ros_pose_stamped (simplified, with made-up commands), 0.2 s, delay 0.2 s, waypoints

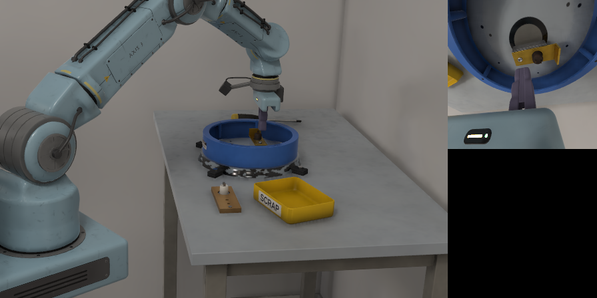R 693 81 93, -1 0 -100, 53 85 -1, 0. Camera -506 -1114 609, 63 70 -32, 75 -66 3
pose: {position: {x: 0.6928, y: 0.0815, z: 0.0933}, orientation: {x: -0.276, y: -0.961, z: 0.002, w: 0.004}}
gripper: {position: 0.0000}

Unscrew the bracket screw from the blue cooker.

pose: {position: {x: 0.6916, y: 0.0852, z: 0.0814}, orientation: {x: -0.273, y: -0.962, z: 0.002, w: 0.005}}
gripper: {position: 0.0140}
